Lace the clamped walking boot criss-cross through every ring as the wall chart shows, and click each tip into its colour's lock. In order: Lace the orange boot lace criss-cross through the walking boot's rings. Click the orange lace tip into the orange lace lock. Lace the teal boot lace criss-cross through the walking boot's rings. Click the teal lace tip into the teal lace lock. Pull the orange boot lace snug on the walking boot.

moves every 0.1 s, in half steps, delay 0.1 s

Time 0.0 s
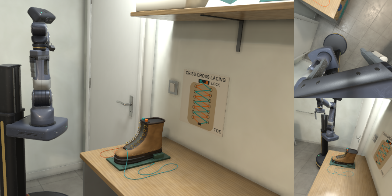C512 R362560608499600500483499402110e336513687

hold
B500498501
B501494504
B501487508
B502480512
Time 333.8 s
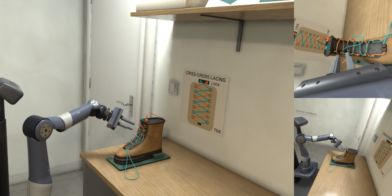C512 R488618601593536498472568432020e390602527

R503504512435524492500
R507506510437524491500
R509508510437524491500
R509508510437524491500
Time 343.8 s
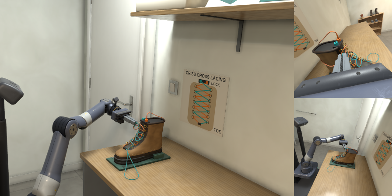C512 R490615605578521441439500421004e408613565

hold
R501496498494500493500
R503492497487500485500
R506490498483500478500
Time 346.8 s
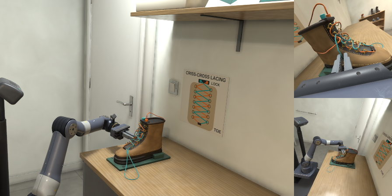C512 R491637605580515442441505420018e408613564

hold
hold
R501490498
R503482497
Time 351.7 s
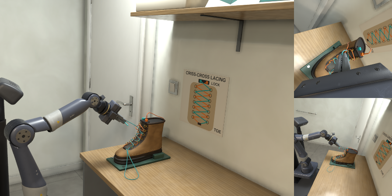C512 R477611595567554551555418516002e377604515

R525508501505476474500
R523506502505478476500
R523506502506480477500
R523506502505482480500
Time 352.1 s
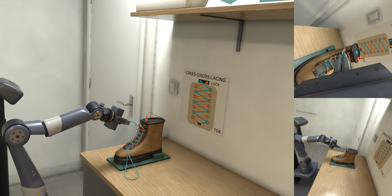C512 R482613596565539565534408521002e373604516

R522506504505484482500
R523506506505484482500
R527508509505484482500
R532506510506486484500
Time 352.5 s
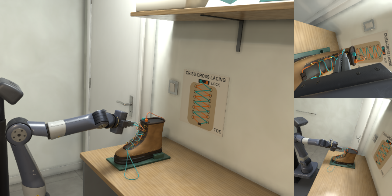C512 R488614597560526575516403521002e376603520

R526502509504492491500
R515500508
R506500507
hold
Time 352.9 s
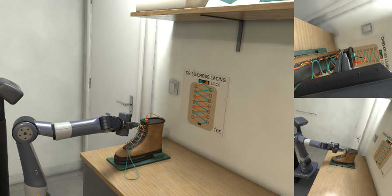C512 R492615599559523578512403520002e380603522

hold
hold
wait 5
R495500504
R488500508
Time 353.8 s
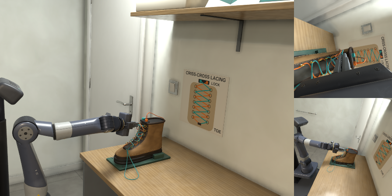C512 R492615599559523578512403520002e380603522

R483502507
R481502506
R479500500
R481496493
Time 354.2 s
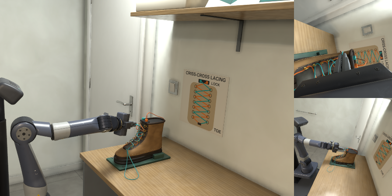C512 R488615601559523578512403520002e377603520

R488490493
R496484495
R506484498
R516488499499502498500
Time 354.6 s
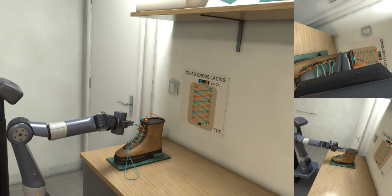C512 R486613600559523578512403520002e375603519

R523494500
R525502499500504500500
R520508498
R510512499
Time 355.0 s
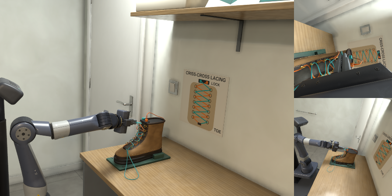C512 R490612600560523577511403520002e378603521

R506514498
R501510498
R499506498
hold
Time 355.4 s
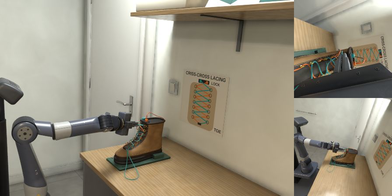C512 R492615599561522576511403520002e379603522

hold
hold
hold
R508502498500506500500
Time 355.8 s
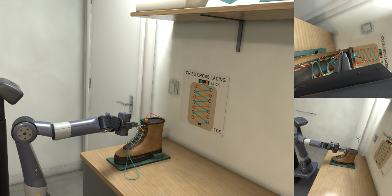C512 R492615599561522576511403520002e379603521

R513502496502510499500
R511500495
R508498491500500500500
R508498491500496500500
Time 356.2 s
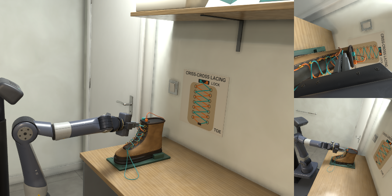C512 R493615599564522574512402518002e379603521

R507500494
R503500497501498502500
R501498498
hold
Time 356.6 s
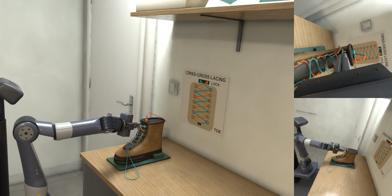C512 R495615598562522575512403519002e380603522

hold
hold
hold
R510500499502512499500
